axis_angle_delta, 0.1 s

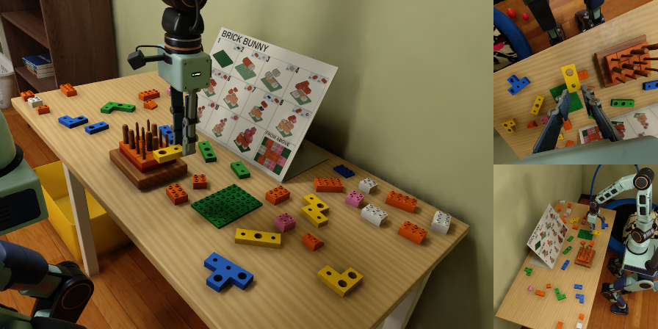R 373 -87 156, -1 0 -100, 12 99 -1, 28. Base. Camera -13 -661 539, 60 60 -53, 74 -67 7

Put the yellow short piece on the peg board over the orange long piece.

position: 2.1 5.0 0.0; rotation: 0.30 0.09 0.95 1.6; gripper: 2.0
base: 0.0 0.0 0.0
